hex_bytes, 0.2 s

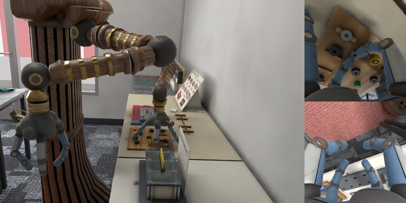R -326 446 728, 0 100 0, 93 0 37, 60, tips 0 -40 179, 40 0 179, 0 40 179, -40 0 179. L 60 620 1289, 0 100 0, -13 0 -99, 17, tips 0 18 162, 130 0 171, -1 -18 162, -133 0 168. Base. Camera 644, 2 29 96, 100 -5 0

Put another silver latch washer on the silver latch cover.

800800800800800800B1C8008008008008008008008008008008008007FC7EF74280080080EFD88008008007FC80081080080080082E80081C800800800
